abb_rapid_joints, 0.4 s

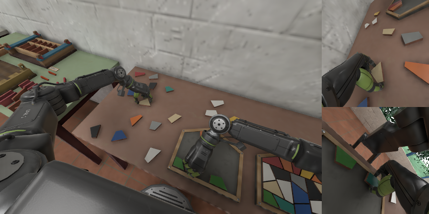R joints 62 32 -92 104 109 -77 -110, 261 -49 32, -8 24 -97, -98 14 11, 17, tips 15 24 124, 15 67 125, 7 45 64, -10 42 56, -22 42 51. L joints 59 49 -73 69 107 -53 -61, 539 271 18, 0 0 -100, -42 91 -1, 38, tips 16 -10 125, 15 -83 125, 6 -43 73, -10 -40 66, -22 -39 59. Torso joints 464. Base. Camera 95 25 606, 58 19 -79, 31 -95 0
T_ROB_R: MoveAbsJ [62.4,32.1,-92.0,104.5,109.0,-77.1,-110.2], vmax, fine, tool0;
T_ROB_R: g_MoveTo 16.8;
T_ROB_R: Set_thumb [15.1,24.0,124.0];
T_ROB_R: Set_index [14.7,67.0,125.2];
T_ROB_R: Set_middle [6.8,44.6,63.5];
T_ROB_R: Set_ring [-9.7,42.1,56.0];
T_ROB_R: Set_little [-21.9,41.9,50.8];
T_ROB_L: MoveAbsJ [58.5,49.1,-73.0,69.4,106.6,-53.1,-61.1], vmax, fine, tool0;
T_ROB_L: g_MoveTo 37.9;
T_ROB_L: Set_thumb [15.7,-10.2,124.7];
T_ROB_L: Set_index [15.2,-83.0,125.5];
T_ROB_L: Set_middle [6.4,-43.3,73.4];
T_ROB_L: Set_ring [-9.9,-40.4,65.5];
T_ROB_L: Set_little [-21.6,-39.3,59.4];
Set_torso [463.8];
Set_base [0.0,0.0,0.0];

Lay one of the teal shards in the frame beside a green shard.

T_ROB_R: MoveAbsJ [62.3,32.0,-92.1,104.3,108.8,-77.1,-110.2], vmax, fine, tool0;
T_ROB_R: g_MoveTo 1.8;
T_ROB_R: Set_thumb [15.1,31.5,122.5];
T_ROB_R: Set_index [16.2,59.5,123.7];
T_ROB_R: Set_middle [6.8,44.6,62.5];
T_ROB_R: Set_ring [-9.7,42.7,55.9];
T_ROB_R: Set_little [-21.6,41.9,50.7];
T_ROB_L: MoveAbsJ [58.4,48.9,-73.0,69.0,106.6,-53.0,-61.3], vmax, fine, tool0;
T_ROB_L: g_MoveTo 36.8;
T_ROB_L: Set_thumb [14.8,-11.3,124.7];
T_ROB_L: Set_index [15.2,-81.3,125.5];
T_ROB_L: Set_middle [6.4,-43.4,73.6];
T_ROB_L: Set_ring [-9.9,-40.4,66.1];
T_ROB_L: Set_little [-21.3,-39.8,59.2];
Set_base [0.1,0.0,0.0];
